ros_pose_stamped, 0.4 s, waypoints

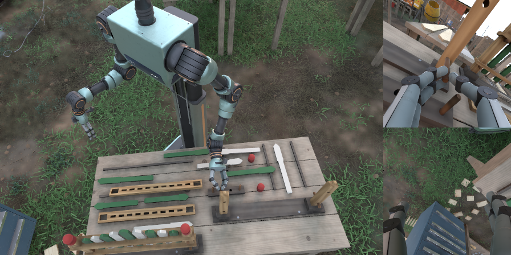R 427 -308 179, 20 -14 -97, -2 99 -14, 126, tips 0 -75 146, 12 74 147, -12 74 147. L 191 466 94, 70 69 -17, 67 -57 48, 1, tips 0 11 145, 12 -7 146, -12 -7 146. Base. Camera 576 738 1323, -38 -42 -82, -65 75 -8
right_pose: {position: {x: 0.4270, y: -0.3084, z: 0.1789}, orientation: {x: -0.017, y: 0.992, z: -0.070, w: 0.100}}
right_gripper: {position: 0.1261}
right_thumb: {thumb_x: 0.0000, thumb_y: -0.0749, thumb_z: 0.1456}
right_index: {index_x: 0.0115, index_y: 0.0736, index_z: 0.1467}
right_middle: {middle_x: -0.0115, middle_y: 0.0736, middle_z: 0.1467}
left_pose: {position: {x: 0.1911, y: 0.4661, z: 0.0944}, orientation: {x: -0.612, y: -0.458, z: -0.639, w: 0.087}}
left_gripper: {position: 0.0006}
left_thumb: {thumb_x: 0.0000, thumb_y: 0.0106, thumb_z: 0.1449}
left_index: {index_x: 0.0115, index_y: -0.0068, index_z: 0.1462}
left_middle: {middle_x: -0.0115, middle_y: -0.0074, middle_z: 0.1463}
base: {forward: 0.0000, left: 0.0000, turn_left: 0.000}

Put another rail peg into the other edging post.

right_pose: {position: {x: 0.4268, y: -0.3085, z: 0.1789}, orientation: {x: -0.017, y: 0.992, z: -0.070, w: 0.101}}
left_pose: {position: {x: 0.1947, y: 0.4720, z: 0.0901}, orientation: {x: -0.626, y: -0.443, z: -0.637, w: 0.076}}
left_gripper: {position: 0.0000}
left_thumb: {thumb_x: 0.0000, thumb_y: 0.0061, thumb_z: 0.1426}
left_index: {index_x: 0.0115, index_y: -0.0035, index_z: 0.1447}
left_middle: {middle_x: -0.0115, middle_y: -0.0034, middle_z: 0.1447}
